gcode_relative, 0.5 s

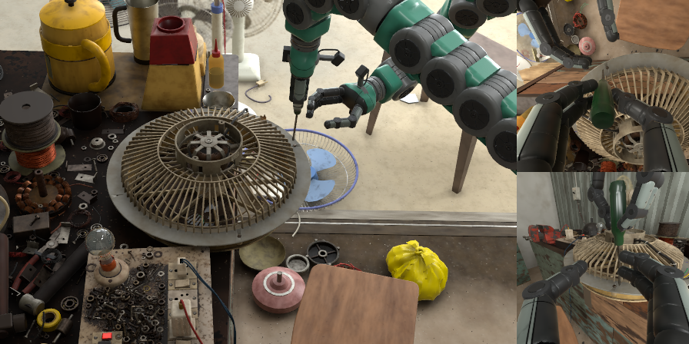R 738 -89 136, 50 87 1, 86 -50 4, 40, tips 0 -29 145, 12 28 146, -12 27 147. L 785 -58 191, 5 -6 -100, -26 96 -7, 12, tips 0 17 145, 12 -14 146, -12 -10 146. Camera 435 1195 1163, 24 -70 -67, -94 -35 3

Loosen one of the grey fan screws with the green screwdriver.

T1 G91 G1 X0.0 Y0.1 Z0.0 A0.0 B0.0 C0.0 S40.2
T2 G91 G1 X-4.7 Y6.9 Z-0.7 A0.9 B0.7 C0.5 S0.0
